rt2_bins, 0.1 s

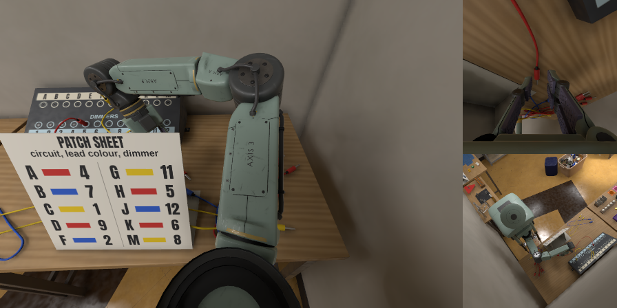R 635 184 904, -15 -38 -91, 69 -70 18, 28. Base. Head -2 47. Camera 236 -3 1313, 68 -2 -73, -4 -100 0

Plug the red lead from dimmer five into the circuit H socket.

0 126 126 125 122 130 126 196 128 128 128 128 128
